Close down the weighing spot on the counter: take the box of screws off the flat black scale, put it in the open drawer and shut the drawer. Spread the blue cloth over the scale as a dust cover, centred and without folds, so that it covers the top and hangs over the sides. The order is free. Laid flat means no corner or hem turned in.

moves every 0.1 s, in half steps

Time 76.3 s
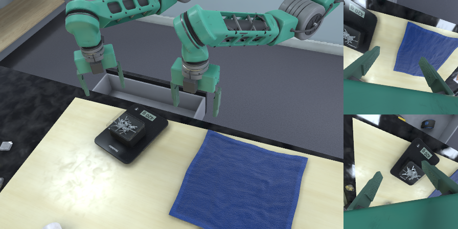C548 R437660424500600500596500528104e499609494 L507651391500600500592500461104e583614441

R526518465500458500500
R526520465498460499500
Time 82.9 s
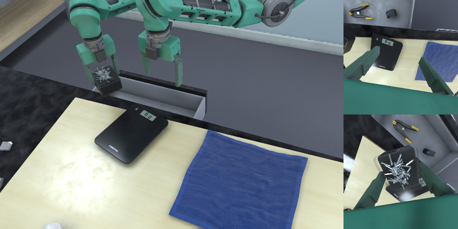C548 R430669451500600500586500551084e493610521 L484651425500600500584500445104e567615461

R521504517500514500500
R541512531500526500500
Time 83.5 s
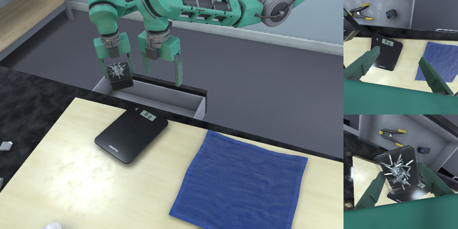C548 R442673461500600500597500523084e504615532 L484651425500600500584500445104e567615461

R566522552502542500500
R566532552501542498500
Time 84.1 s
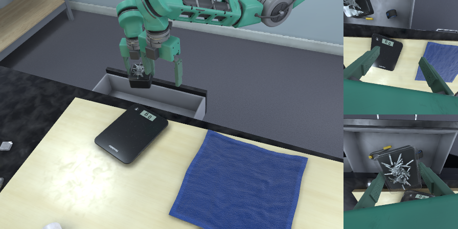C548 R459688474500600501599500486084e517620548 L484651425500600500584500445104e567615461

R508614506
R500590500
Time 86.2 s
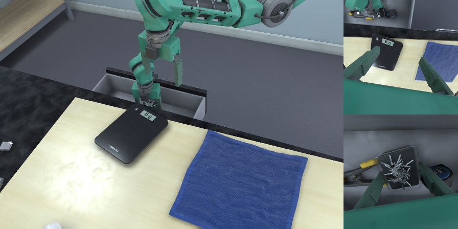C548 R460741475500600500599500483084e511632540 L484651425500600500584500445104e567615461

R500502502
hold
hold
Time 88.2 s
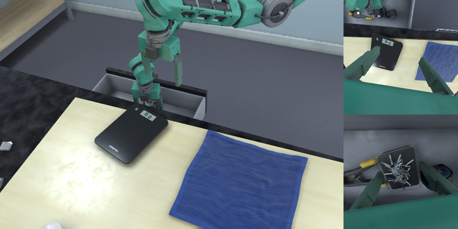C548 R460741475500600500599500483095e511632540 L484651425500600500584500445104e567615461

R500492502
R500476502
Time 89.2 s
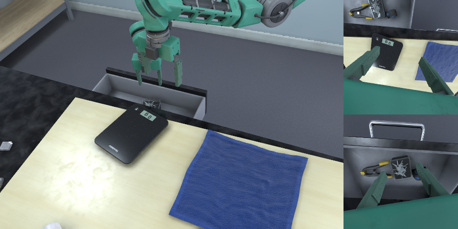C548 R464713490500600500600500493071e524625555 L484651425500600500584500445104e567615461

R539498622500478500477
R539502624502478500500
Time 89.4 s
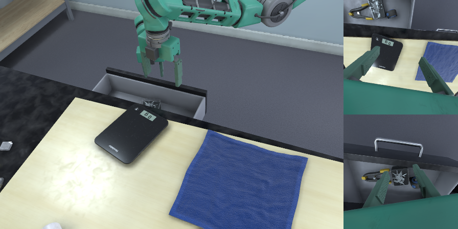C548 R468712502500600500600500500055e532623562 L484651425500600500584500445104e567615461

R540506618502476500481
R537514615502478500500
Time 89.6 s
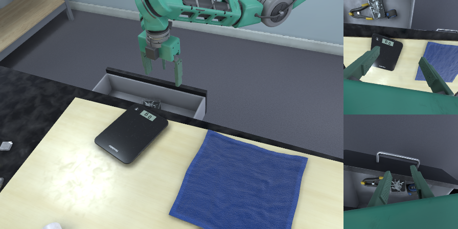C548 R472713513500600500600500508044e541620566 L484651425500600500584500445104e567615461

R530536596500482500489
R521568567500488500500
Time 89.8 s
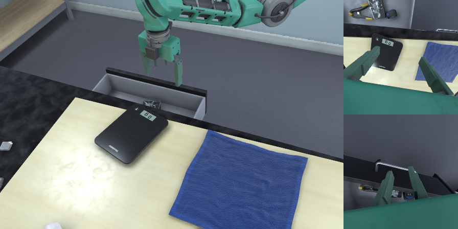C548 R474715520501600500599499512037e549618566 L484651425500600500584500445104e567615461

R510596533500492500500
R502614508
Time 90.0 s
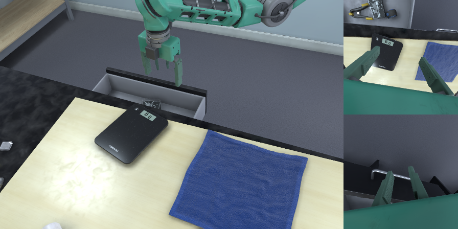C548 R475727524501600500599499516036e550619564 L484651425500600500584500445104e567615461

R497606495
R495586489
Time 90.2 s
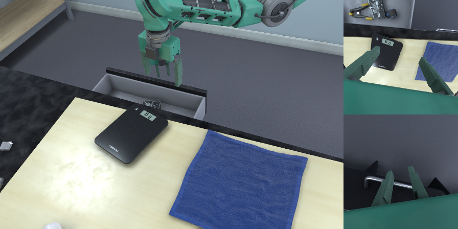C548 R475737523501600500599499516036e547623562 L484651425500600500584500445104e567615461

R491554482500500502500
R489528472499500504500
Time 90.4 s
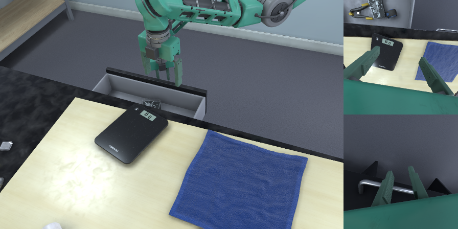C548 R474741522500600500599500516036e543626561 L484651425500600500584500445104e567615461

R478510454496500507500
R471504433493500512500
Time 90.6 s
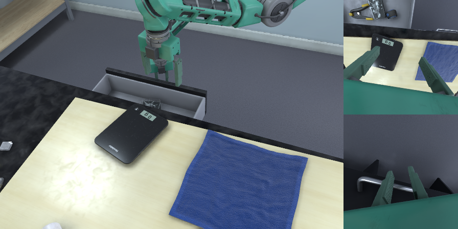C548 R473742519499600500599501516036e541627562 L484651425500600500584500445104e567615461

R459502411489500515500
R453504394486500518500
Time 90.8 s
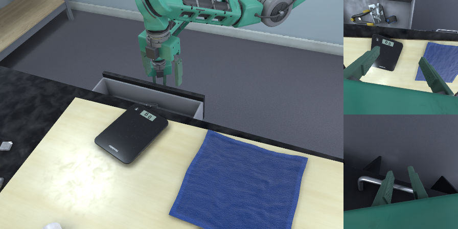C548 R470743512494600497599506516036e537629562 L484651426500600500584500445104e567615461

R450502391484500520500
R453502394484500520500
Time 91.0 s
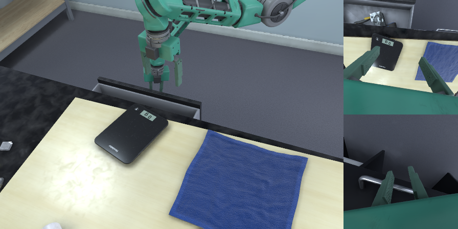C548 R464743500486599491598515515036e532631561 L484651425500600500584500445104e567615461

R454502396484500520500
R453502394484498520500
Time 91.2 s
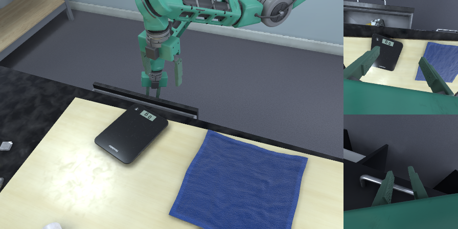C548 R460744490480597487597522514036e528633559 L484651426500600500584500445104e567615461

R453500394484498520500
R453500394486498520500
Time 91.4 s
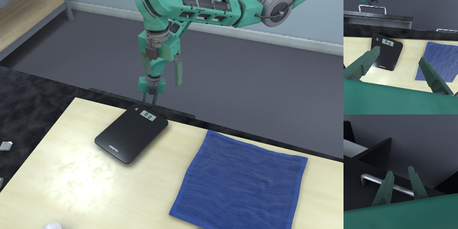C548 R455744481474595482595529513036e524635556 L484651426500600500584500445104e567615461

R457500401486500520500
R462500415488500517500
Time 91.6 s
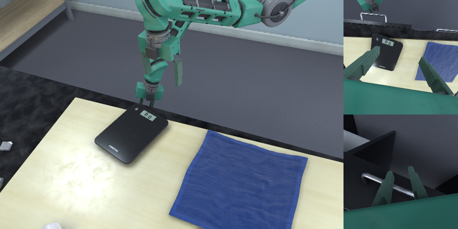C548 R451745472468592478593535512036e520636552 L484651425500600500584500445104e567615461

R471498433491500513500
R479500450494498510500
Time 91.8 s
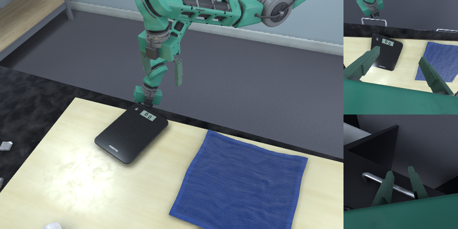C548 R449745466464590476591539511036e517637548 L484651425500600500584500445104e567615461

R485500463496498507500
R488498470
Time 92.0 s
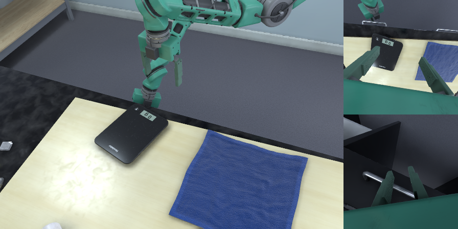C548 R447744462462589474590542511036e515638546 L484651425500600500584500445104e567615461

R494500483499500502500
hold
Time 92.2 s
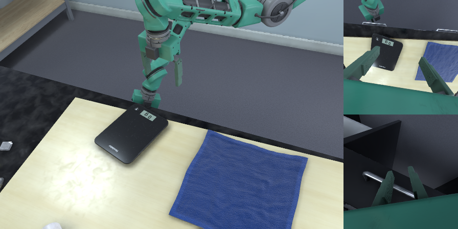C548 R447745461462589474590542510036e515638544 L484651426500600500584500445104e567615461

hold
hold
R505490511
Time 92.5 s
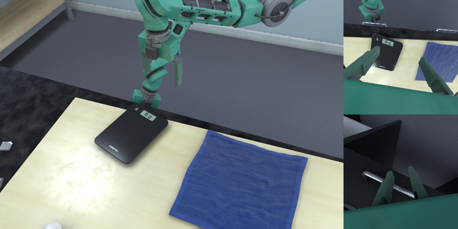C548 R447745461461589474590542510036e514638544 L484651426500600500584500445104e567615461

R513480528
R528462547500500498500
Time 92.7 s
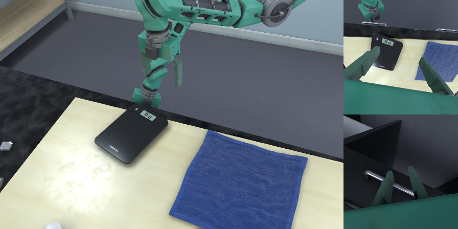C548 R448743462461588474590542510036e516637547 L484651425500600500584500445104e567615461

R545450557501502496500 L502502501500500500497
R559430537504504491500 L515506494
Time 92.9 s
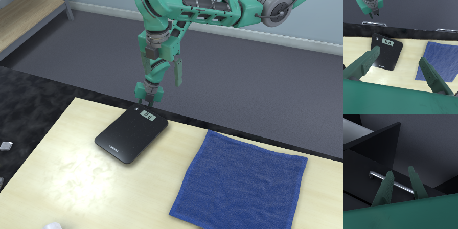C548 R451738468462589474591541510036e520636554 L484651425500600500584500445104e567615461

R567418506505506486500 L531512484500500500490
R573412480504508483500 L556522470
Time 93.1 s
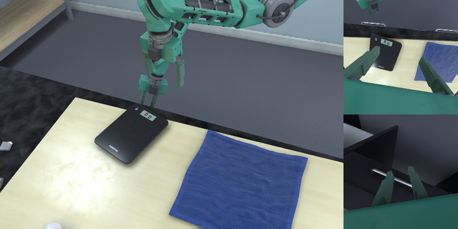C548 R458731470465591476592538509036e523634559 L486652424500600500584500445104e569616461

R578410472505508480500 L578530458500502500483
R582408471505508480500 L594538454
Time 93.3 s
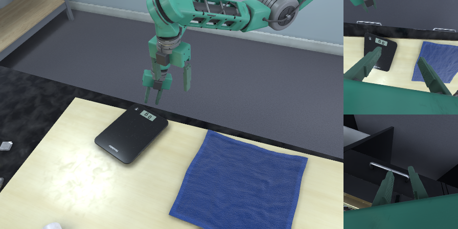C548 R463724468469592477594533507036e523632561 L491654422500600500584500445096e574619461

R582408471507508480500 L599540451500502500488
R581408470505508480500 L600540448
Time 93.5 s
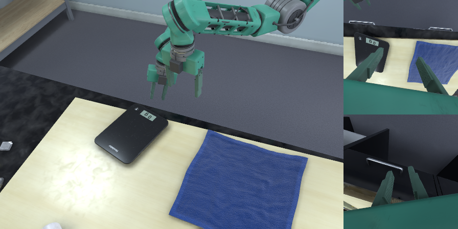C548 R472713464475595480596526505036e522631562 L502658416500600500583501444083e580623461

R579408470505508480500 L600540448500502498490
R581408468505510480500 L601540450
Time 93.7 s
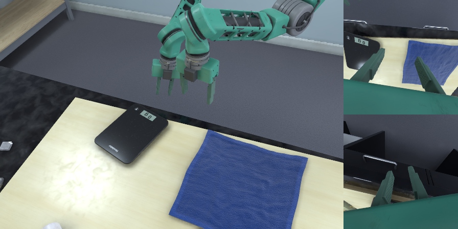C548 R480705462481596482598520503036e520630562 L512662411500600500583500444075e587626462

R580408466507510480500 L601540452500502500490
R583416453508510482500 L601540450500502500500
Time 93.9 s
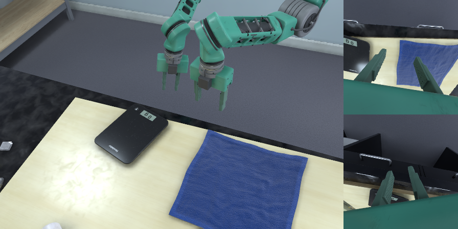C548 R487696459486598484599514500036e519629560 L521666407500600500582500443068e592628463

R582428439508510484500 L601540450500502500489
R577450421509512485500 L599540449500502498500
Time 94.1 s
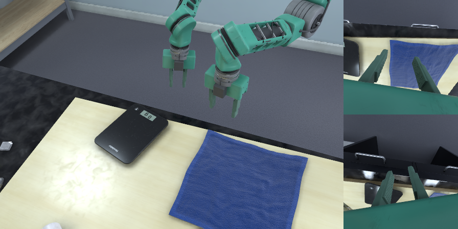C548 R495689453491599487600509497036e517629555 L531670402500600501582501443061e597630465

R572464408509512487500 L600540448500502498489
R566484399508512492500e490492385 L600540448
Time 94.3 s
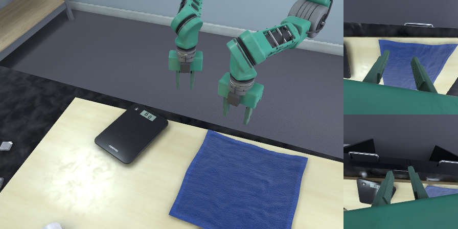C548 R502685445495599490600505493036e515629545 L540673397500600500582500442053e601632466

R560494392509512494500e497484379 L601540450500502500490
R557504391507512494500 L601540450
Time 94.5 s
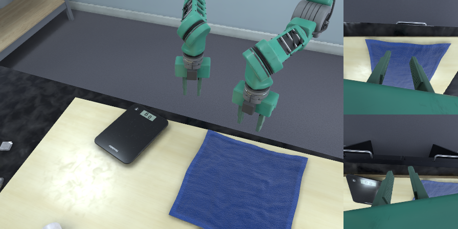C548 R506684438496600492599504490036e514628534 L547676393500600500581500442048e604632467

R555504389507512494500 L601540450498502500492
R555508391507512494500 L599542451
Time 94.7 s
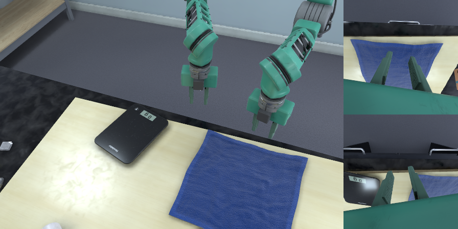C548 R513685425498600496599502485036e515626522 L559681387499600500581501441038e606633468

R554512394507510496500 L598548453
R549528399505508497500 L592552455
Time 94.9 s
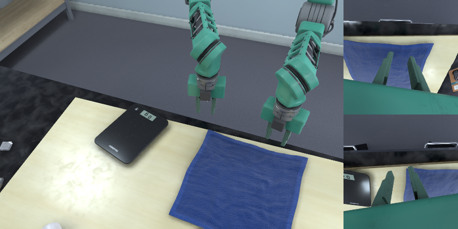C548 R518686415499600499598501482036e516623510 L568685383499600500581500441037e608634468

R545540408503506497500 L584552458
R533544434 L564540468
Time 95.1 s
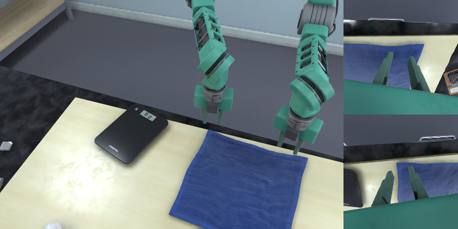C548 R521688407500600501598500480036e517619499 L575689379499600500581500441037e609635467

R520540458 L544530479
R507526480 L522516490
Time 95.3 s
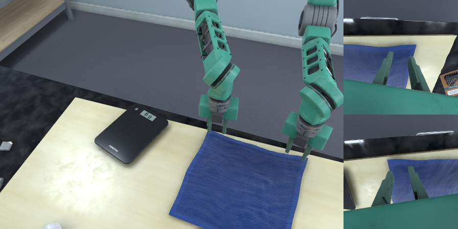C548 R525693401500600501598500479036e518616493 L582693376499600500581500441037e609635467

hold
hold
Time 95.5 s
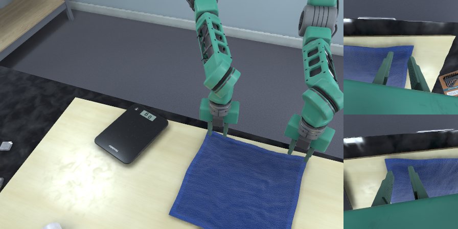C548 R525694400500600501598500479036e519615492 L583694376500600500581500441037e610635467

hold
hold
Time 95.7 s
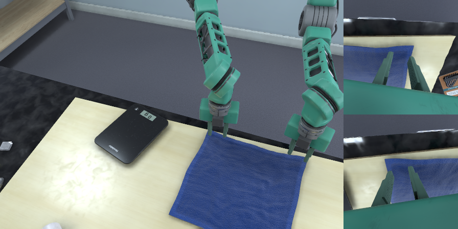C548 R525694400500600501598500479036e518616492 L583694376500600500581500441037e609635467

R501512504 L496510499
R501524506 L494522500
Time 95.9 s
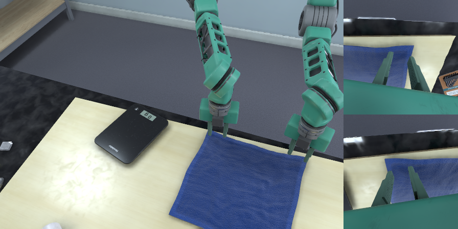C548 R525695400500600500598500479036e518616493 L583695376500600500581500441037e609635467

R500534508 L492532502
R501532504 L494534501
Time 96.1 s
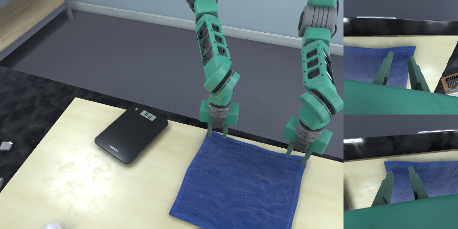C548 R525698401500600501598500479036e519617493 L582698376500600500581500441037e609636466

R500530502 L498530500
R500522500 L500524500
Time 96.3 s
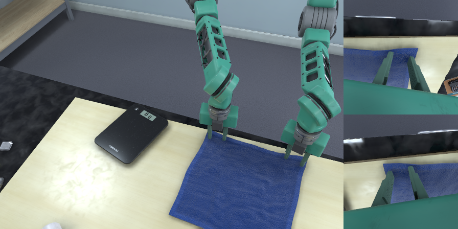C548 R525701401500600501598500479036e519617492 L581701376500600500581500441037e609636466

R500514502
L500506500500500500497
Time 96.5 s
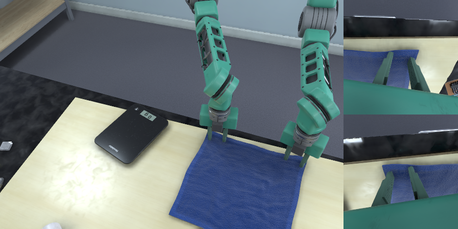C548 R525702401500600501598500479036e519617492 L581702376500600500581500441037e609636466

L500504500
hold
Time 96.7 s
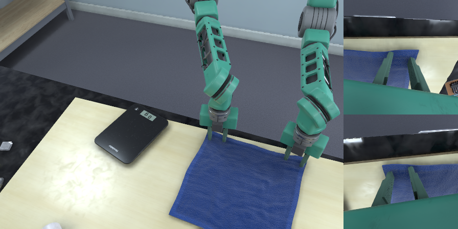C548 R525702401500600500598500479036e519617492 L581702376500600500581500441037e609636466

L500504502500500500496
hold
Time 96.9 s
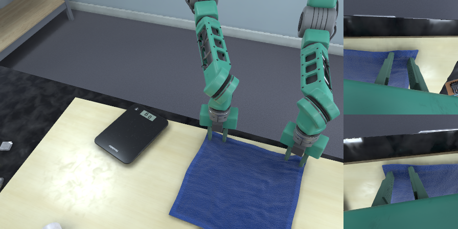C548 R525702401500600500598500479036e519617492 L581702375500600500581500441033e609636466

hold
R500506502
L502504501
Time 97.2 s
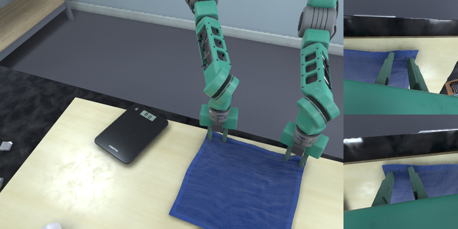C548 R525702401500600500598500479036e519617492 L581702376500600500581500441033e609636466

R500506502500500500490 L500506502502500500492
R502508501 L499508502
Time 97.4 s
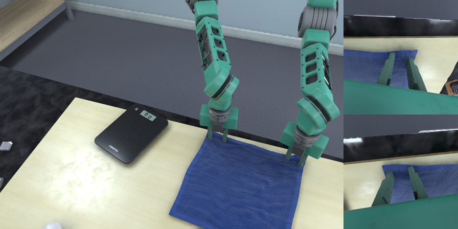C548 R525702400500600500598500479036e519617492 L581702375500600500581500441029e609636466

R502508501500500500490 L497506503500500500490
R504508501 L497506505
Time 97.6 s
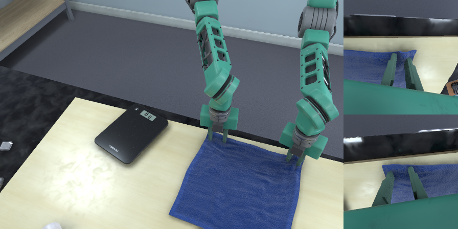C548 R525702400500600500598500479033e519617492 L581703375500600500581500441019e609636466

R505508503 L499506504500500500490
R505506503500500500490 L497506505
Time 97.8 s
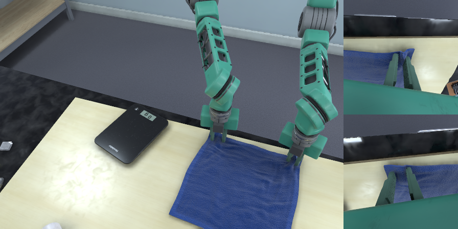C548 R526703400500600500598500479026e519617492 L581703376500600500581500441015e609636466

R505506503500500500490 L497506505502500500493
R504506501502500500490 L497506505500500500494
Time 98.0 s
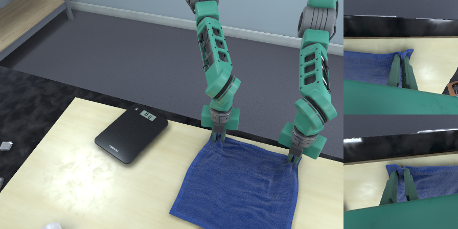C548 R526703400500600500598500479015e519617492 L580703376500600500581500441006e609636466

R504506499502500500492 L497506503
R502506500500500500494 L497506503
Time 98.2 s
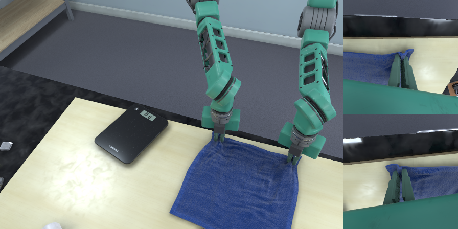C548 R527703400501600501598500479006e519616491 L580703376500600499581500441006e609636466

R502506501 L497508505
hold
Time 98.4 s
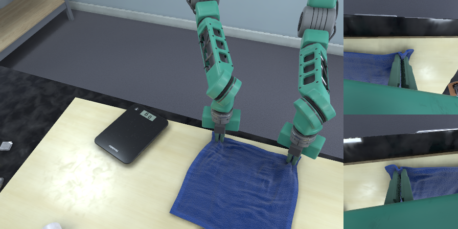C548 R527703400500600500598500479005e519616491 L580704376500600499581500441006e609636466

R500506502 L499508504502500500490
hold
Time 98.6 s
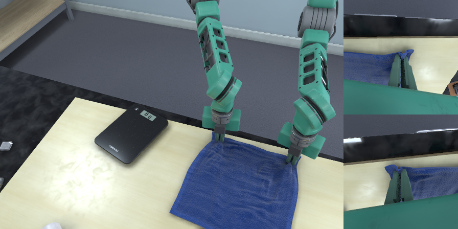C548 R527704400500600500598500479005e519616491 L579704376500600500581500441005e609636466

hold
hold
R498488500 L500490502498500500500
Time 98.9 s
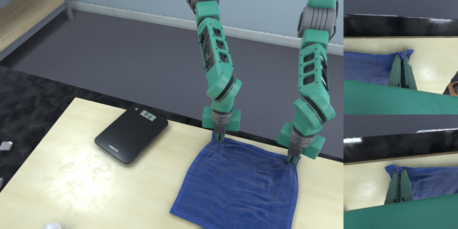C548 R527704400500600500598500479005e519616491 L579704376500600500581500441005e609636466

R497468497497500503500 L498470499496500501500
R493434487491500504500 L495436489492500502500
